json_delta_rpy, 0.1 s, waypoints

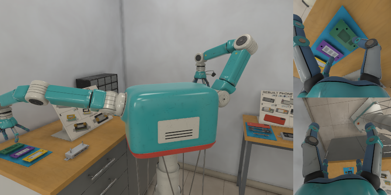R 320 -343 262, 0 0 -100, 0 100 0, 126, tips 0 -73 123, 72 0 123, 0 72 123, -72 0 123. L 249 815 75, -1 0 -100, 59 80 -1, 68, tips 0 40 123, 96 0 108, 0 -41 123, -96 0 108. Base. Camera -789 299 536, 94 -22 -26, -23 -97 -2

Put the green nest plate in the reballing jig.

{"right": {"position": {"x": 0.2, "y": -0.2, "z": 0.1}}, "left": {"position": {"x": 0.8, "y": 9.9, "z": -8.3}, "rotation": {"roll": 0.4, "pitch": -0.1, "yaw": 0.0}, "thumb": {"thumb_x": 0.0, "thumb_y": -0.6, "thumb_z": -0.7}, "index": {"index_x": 0.1, "index_y": 0.0, "index_z": -0.1}, "middle": {"middle_x": 0.0, "middle_y": -0.3, "middle_z": 0.0}, "ring": {"ring_x": 1.0, "ring_y": 0.0, "ring_z": 0.8}}, "base": {"forward": 0.6, "left": 0.0, "turn_left": 0.0}}
